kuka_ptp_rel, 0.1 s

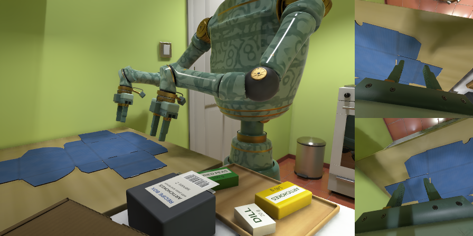R joints 25 42 -23 95 76 -98 44, 494 -340 71, 26 10 -96, -11 99 7, 50. L joints 46 9 -66 91 64 -111 108, 455 0 69, 27 -5 -96, -11 99 -8, 50. Torso joints 371. Base. Camera 742 677 279, -47 -86 -20, -88 48 -3

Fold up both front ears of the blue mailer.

R: PTP_REL {A1 1.87, A2 2.68, A3 -4.13, A4 0.38, A5 0.95, A6 2.99, A7 1.02}
L: PTP_REL {A1 -3.27, A2 -1.74, A3 4.27, A4 0.36, A5 -2.64, A6 -2.47, A7 -2.25}
SET_torso({t1 -4.8})
